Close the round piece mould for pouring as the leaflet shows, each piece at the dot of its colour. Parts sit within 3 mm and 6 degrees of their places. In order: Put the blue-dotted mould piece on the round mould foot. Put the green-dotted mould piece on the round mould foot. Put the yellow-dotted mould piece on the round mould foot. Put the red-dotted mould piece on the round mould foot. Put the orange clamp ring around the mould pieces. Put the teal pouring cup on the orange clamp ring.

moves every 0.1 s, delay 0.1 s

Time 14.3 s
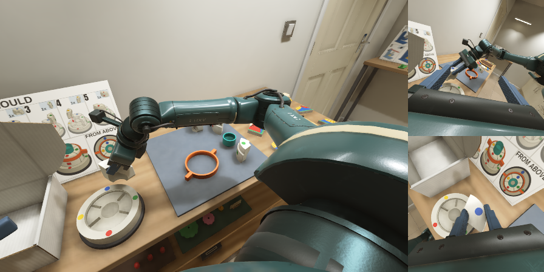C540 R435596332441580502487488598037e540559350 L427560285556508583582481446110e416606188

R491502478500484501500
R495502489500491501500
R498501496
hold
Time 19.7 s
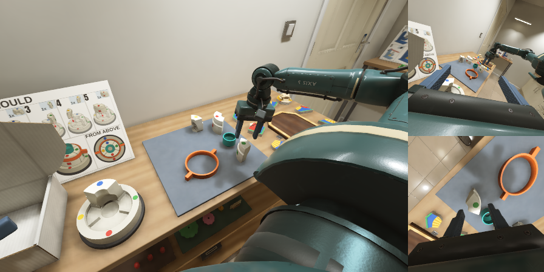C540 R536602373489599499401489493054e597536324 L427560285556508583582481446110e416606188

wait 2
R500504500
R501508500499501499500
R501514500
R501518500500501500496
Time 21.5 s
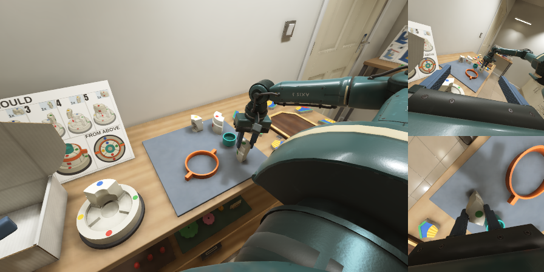C540 R537613373490600499401490494035e595537326 L427560285556508583582481446110e416606188

hold
hold
R500500500500500500492
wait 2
R501496500
R500490500500501500500
R497476499500502500500
R494463496500505500500
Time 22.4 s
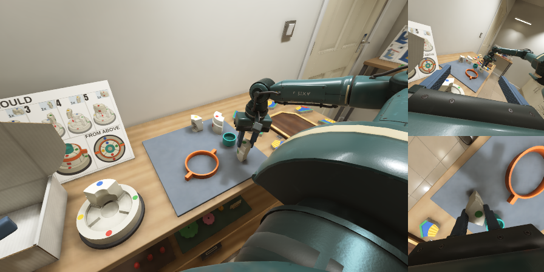C540 R537612373490600499401490494035e596537325 L427560285556508583582481446110e416606188

R485454491500512500500
R474451486500521501500
R464458481499529500500
R458468477499534500500
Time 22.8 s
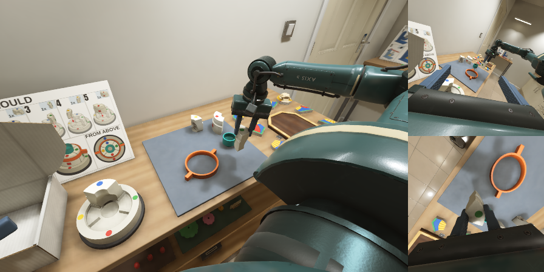C540 R530594370490599501401490512035e596536325 L427560285556508583582481446110e416606188

R455481476500537500500
R455492476500538501500
R455498475500538501500
R455499475500537501500e462512528
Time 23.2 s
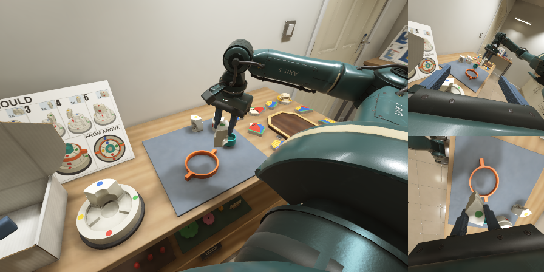C540 R512584360492600506421490560035e587540334 L427560285556508583582481446110e416606188

R455500475499537501500e456511527
R455500475499538501500e451510525
R456500475499538500500e446510523
R456500475500538500500 Le499501501
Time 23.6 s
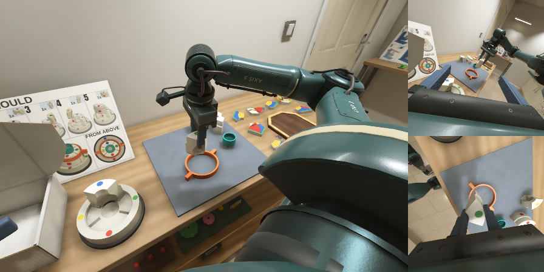C540 R493585349496599509464490593035e568546345 L427561285556508583582481446110e416607188

R455499474500538500500
R454499473500538501500e443492510
R456500474500538501500e445479505
R456499475500538500500e446474501 Le500499499
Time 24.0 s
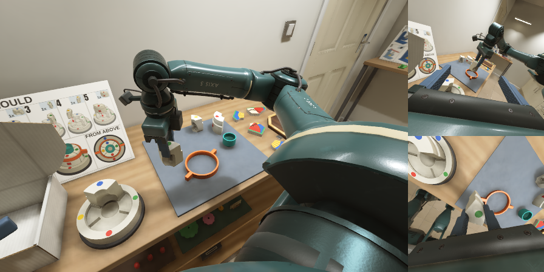C540 R474584337502599510519490598035e543546352 L427560285556508583582481446110e416606188

R456499474499538500500e447480496
R457500474499537501500e449488492
R461499477500533501500
R467499481500527500500
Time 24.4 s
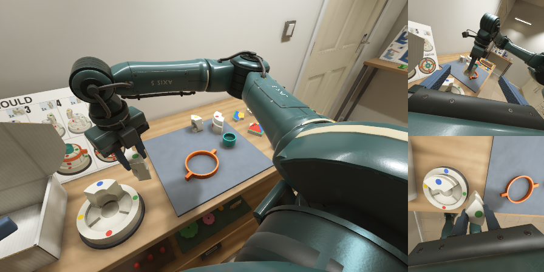C540 R455584326507599507568490573035e520537350 L427560285556508583582481446110e416606188

R477500486500520500500
R486502491500513500500
R494503497
hold
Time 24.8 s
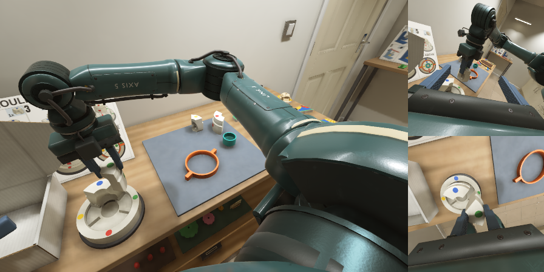C540 R444584320509599505587489548035e508537346 L427560285556508583582481446110e416606188

R500501500500500501500
hold
hold
R500499500500500499500
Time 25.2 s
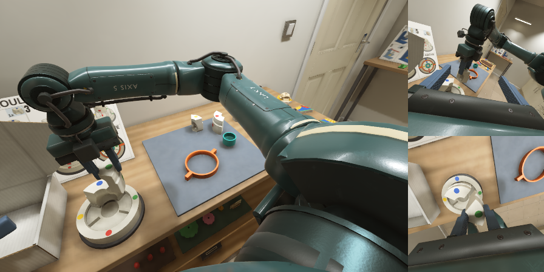C540 R444585320508600505588490547035e508537346 L427560285556508583582481446110e416606188

hold
hold
hold
R500505500
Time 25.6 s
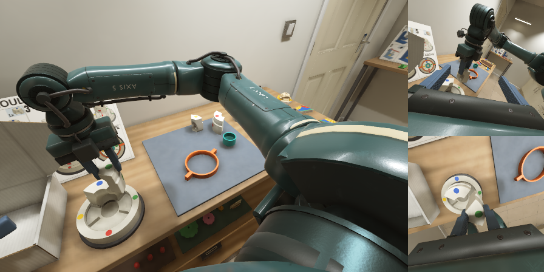C540 R444585320509599505588489547035e507537346 L427560285556508583582481446110e416606188

R499511500500501499500
R499520500
R498525500
R499527500
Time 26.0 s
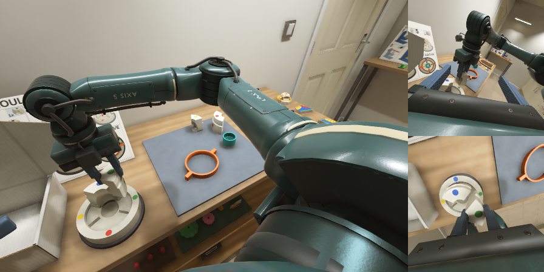C540 R443591320510599505588489546035e507539346 L427560285556508583582481446110e416606188

R500526500
R499522500
R498517499
R498512498
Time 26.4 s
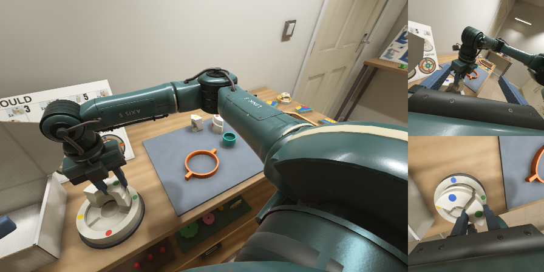C540 R443602320510599505588489546035e507545346 L427560285556508583582481446110e416606188

R498509499
R499507500
R499505500
R500503499
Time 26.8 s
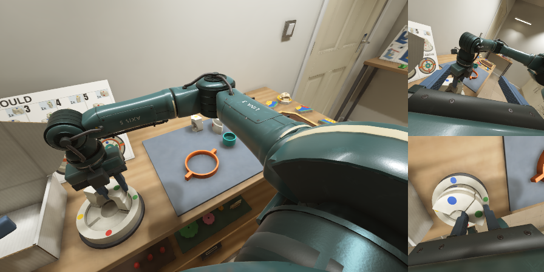C540 R442606319510599505588489546035e506547345 L427560285556508583582481446110e416606188

R500502499
hold
hold
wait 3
R500501500500500499514
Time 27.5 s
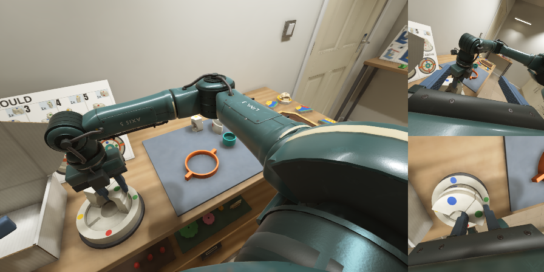C540 R442606319510599505588489546035e506548345 L427560285556508583582481446110e416606188

hold
hold
hold
R500497500
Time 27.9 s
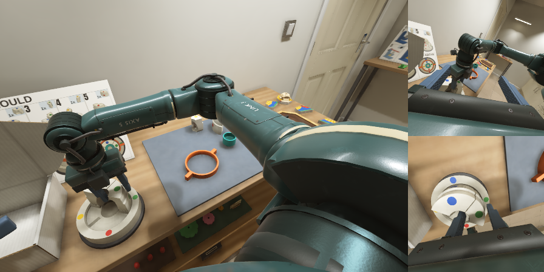C540 R442606319511599505588488546049e505548345 L427560285556508583582481446110e416606188

R500492500
R501485502
R503478505500499500500
R507478513500497500500
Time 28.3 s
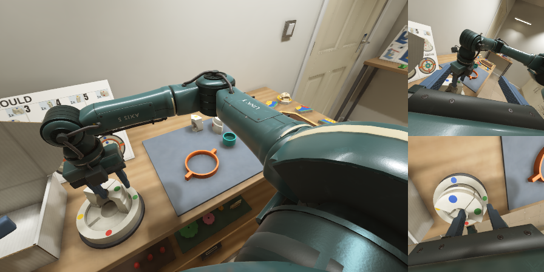C540 R443602320511599505588488547049e506546345 L427560285556508583582481446110e416606188

R513486526500495501500
R520495540500494500503
R525498551500492500500
R528499557500490500500
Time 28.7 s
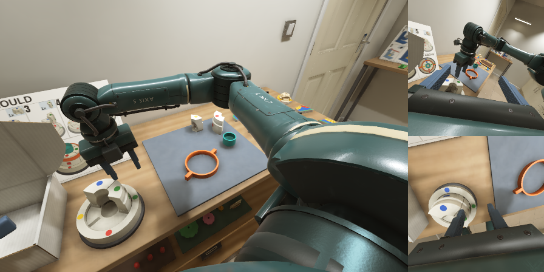C540 R449597333510599506584488553052e514543348 L427560285556508583582481446110e416606188

R529500558500490500500
R529501557500490500504
R529500558500489501500
R529500558501489501500
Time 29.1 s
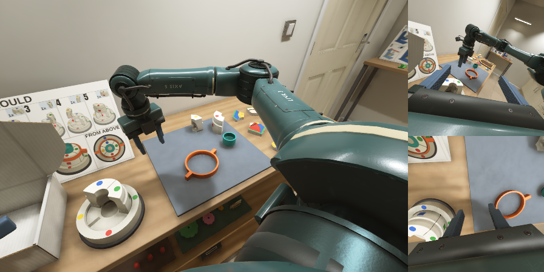C540 R461597358509599506575489565056e530542352 L427560285556508583582481446110e416606188

R530500559501490500500e523496500
R530500558500490500500e516495500
R529500558500490500500
R529501558501490500500
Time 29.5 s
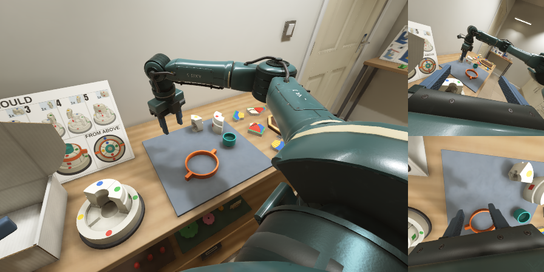C540 R474597383507599507564490576056e539542352 L427560285556508583582481446110e416606188

R528500557501490500500
R526500553501490500500
R522500545501491500500
R517504534501493500500
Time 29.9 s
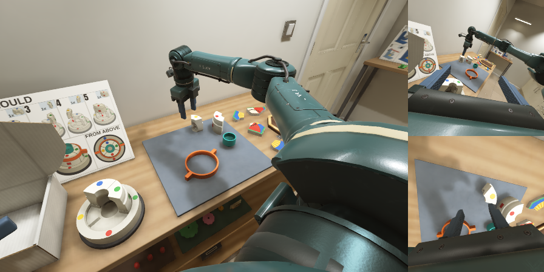C540 R485597407506599508553490584056e539542352 L427560285556508583582481446110e416606188

R511509522501496500500
R505512512500498500500
R501511505
R499507501
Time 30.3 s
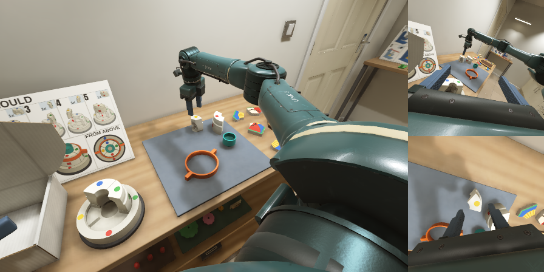C540 R490601415505600508548490587056e534543352 L427560285556508583582481446110e416606188

hold
hold
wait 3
R500504500
R500508500500499500497
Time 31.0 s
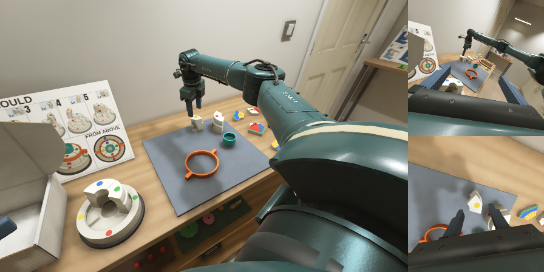C540 R489602415505599509548490587056e534544352 L427560285556508583582481446110e416606188

R500514500
R501518501
R501518500500500499500
R500515500
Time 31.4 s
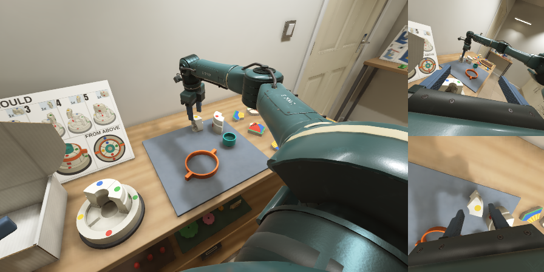C540 R490607415505599509547490588056e533546352 L427560285556508583582481446110e416606188

R500511500
R500508500501500500492
R500505500
R500503500
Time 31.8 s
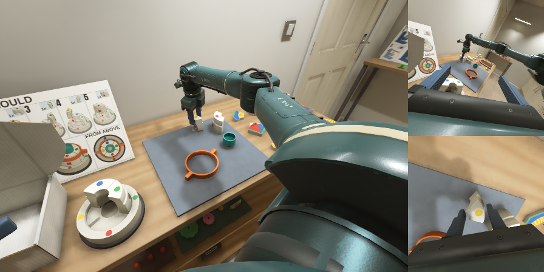C540 R490612415506599509547489587045e532548351 L427560285556508583582481446110e416606188

hold
hold
R500500500499500500492
hold
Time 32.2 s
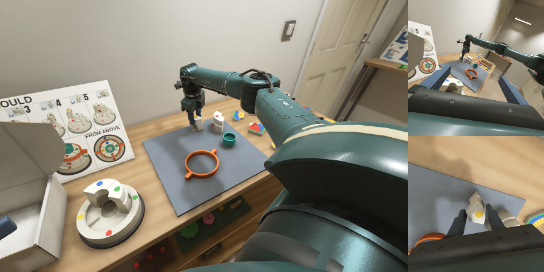C540 R490613415506599510547489587045e533549351 L427560285556508583582481446110e416606188

R499500500500500500492
R500500500
hold
hold
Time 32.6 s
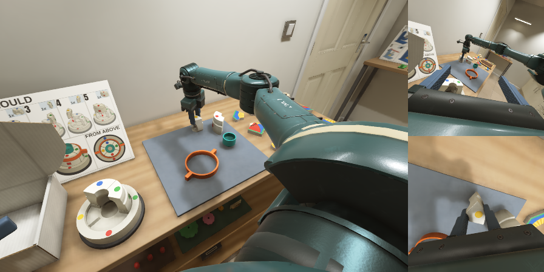C540 R490613415506599509547489587035e532549351 L427560285556508583582481446110e416606188

R500500500500500500492
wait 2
R500496500
R500490499
R498476497500498500500
R495463493500495500500
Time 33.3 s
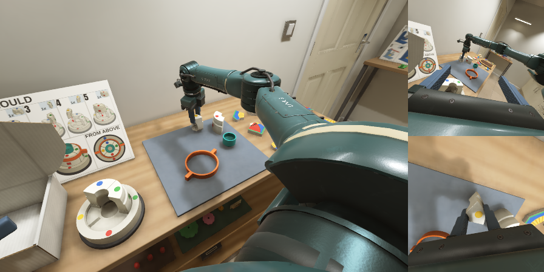C540 R490610415506599509547489588035e533548351 L427560285556508583582481446110e416606188

R488453482500487500500
R480451469500479501500
R472457457500471500500
R467466450500466500500
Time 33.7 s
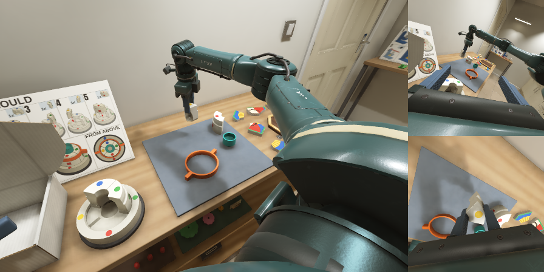C540 R483591405503599511526489596035e539541352 L427560285556508583582481446110e416606188

R464480446499463500500
R464492445499463500500e497495500
R463498444499462500500e493496500
R462499443500462500500
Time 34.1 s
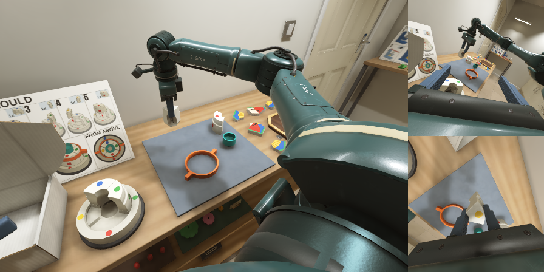C540 R469584382498599511473489596035e541537352 L427560285556508583582481446110e416606188

R462500443499462500500
R463500443499462500500
R464500444499463500500
R464500444500463501500
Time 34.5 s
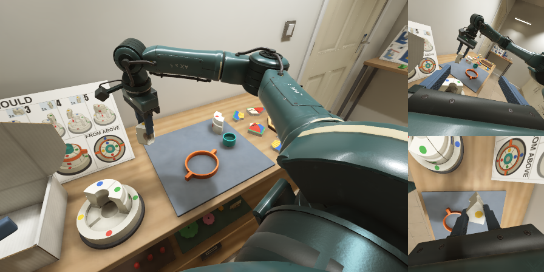C540 R453584358493599507425490566035e533537352 L427561285556508583582481446110e416606188

R464500444500463501500
R465500444500463500500
R465500444500463500500
R466499446500464500500e459496487
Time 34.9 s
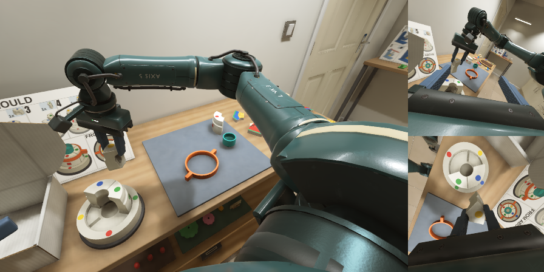C540 R438584334490599502402490517035e519538350 L427561285556508583582481446110e416606188

R469499451499467500500
R474499459499473500500
R483501471500481501500
R490502482500488501500
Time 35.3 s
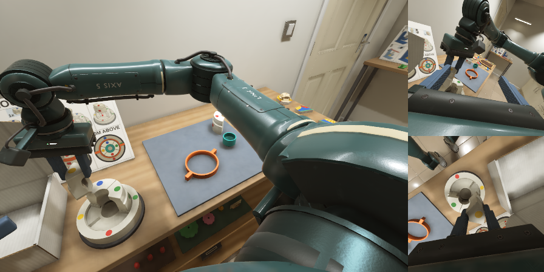C540 R426584314490599497404490472035e502536344 L427560285556508583582481446110e416606188

R495502492500494500500
hold
R500501500
hold
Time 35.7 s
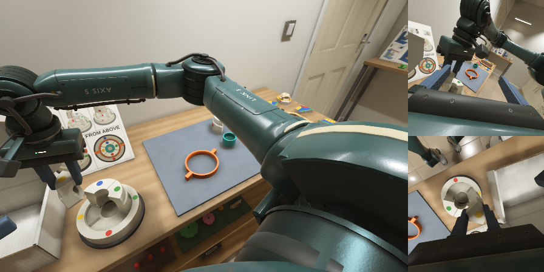C540 R424585311490599496407490465035e498537341 L427560285556508583582481446110e416606188

hold
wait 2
R501505500
R502511500
R502520500
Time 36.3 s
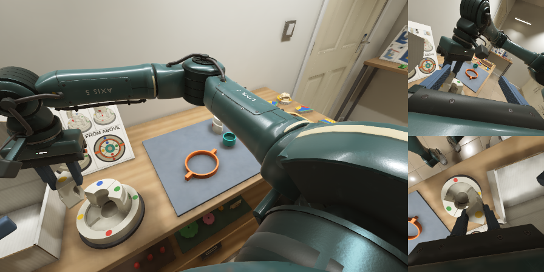C540 R424586311490599496407490465035e499537342 L427560285556508583582481446110e416606188

R502526501501500500500
R501528500
R500527500
R501522500
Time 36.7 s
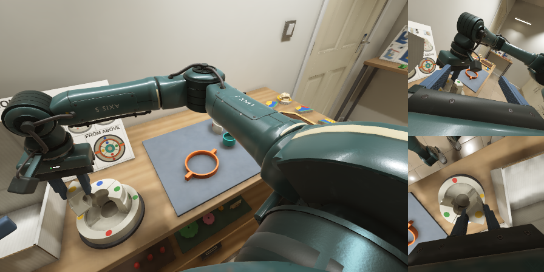C540 R425596311491600497407490465035e499542342 L427560285556508583582481446110e416606188

R502517501
R502512501
R502509501
R501507500
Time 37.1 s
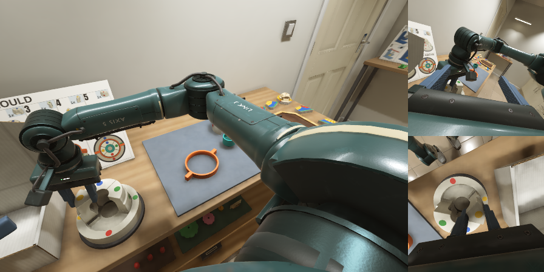C540 R426604311491600497407490465035e500546342 L427560285556508583582481446110e416606188

R501505500
R500504500
hold
R500501500
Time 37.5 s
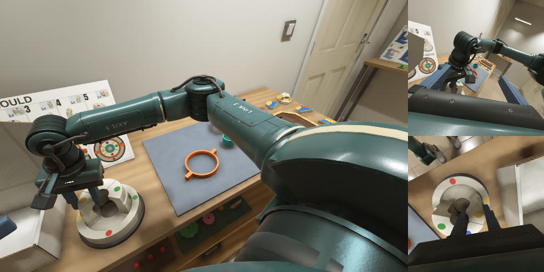C540 R426607312491600497407490465035e500548342 L427560285556508583582481446110e416606188

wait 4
R500501500500500500513
hold
hold
hold
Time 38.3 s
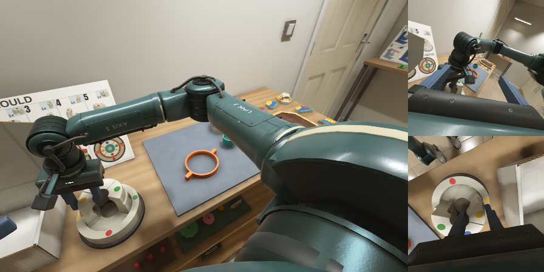C540 R426607312491600497407490465045e500548342 L427560285556508583582481446110e416606188

R500497500
R500492500
R501485501500501500500
R503477503499502500500
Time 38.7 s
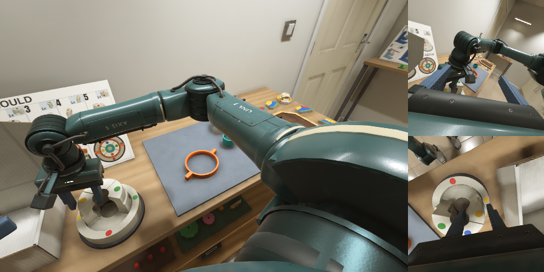C540 R426605312490600497407490465048e500547342 L427560285556508583582481446110e416606188

R509478509498508499500
R517486518497516498500
R525495527496524497503
R531498535494531497500
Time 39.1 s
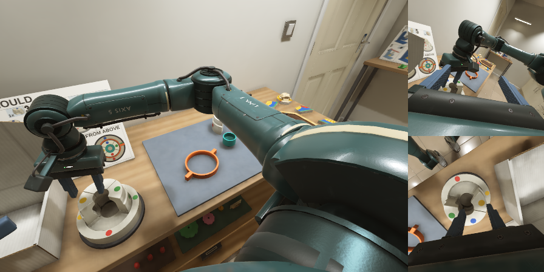C540 R430598316491600496403491477048e505544345 L427560285556508583582481446110e416606188

R535500538492534498503
R536500540492536499500
R535500540492536499500
R534500540492536500500
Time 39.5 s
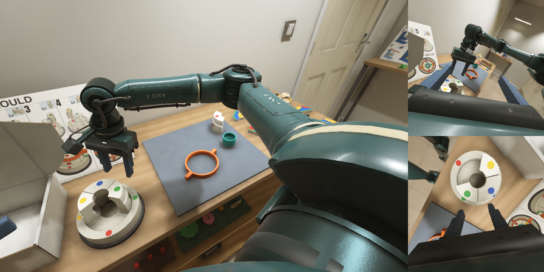C540 R444597332491599490404494527054e523545350 L427560285556508583582481446110e416606188

R535500541492536502500e548498502
R535500541493536503500 Le501500500
R534499541494536503503
R534499542494536504500
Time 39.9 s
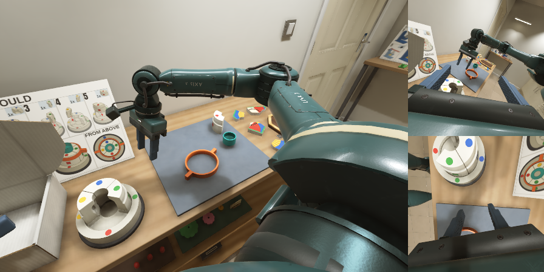C540 R459597349482597486432498573054e543544352 L427560285556508583582481446110e416606188

R534500543494537505500
R534500543495536506500
R534499543497536507500
R534499543498536507500
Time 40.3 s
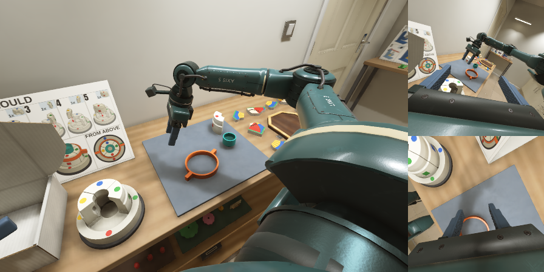C540 R473597367468594491480502598057e562545348 L427560285556508583582481446110e416606188

R534499544498537508500
R535499545499537508500
R535499545501536508500
R536499546502537507500
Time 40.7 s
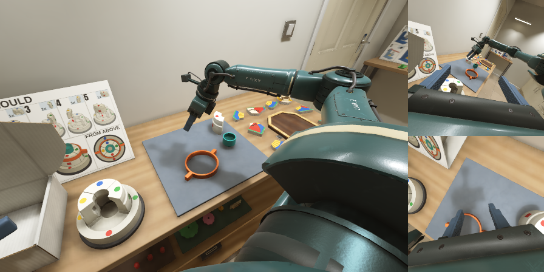C540 R487596387457590509533506594057e575544342 L427560285556508583582481446110e416606188

R537499545502537507500
R537499545503537507500
R535499541504534506500
R531499535504529505500
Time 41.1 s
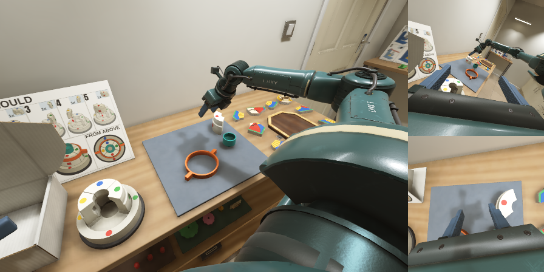C540 R503596406460585535577510563057e582543338 L427560285556508583582481446110e416606188

R523502526503522503500
R514507517502514502500
R507511509502507501500
R503511503501503500500
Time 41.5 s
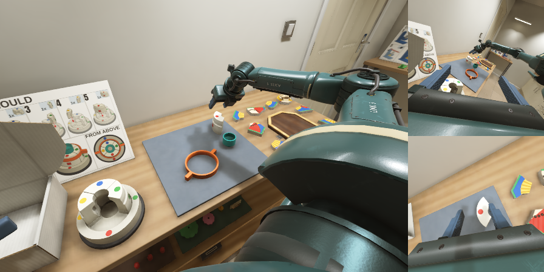C540 R513597418470581551593513535057e582543338 L427560285556508583582481446110e416606188

R500507500
hold
R500501500
hold
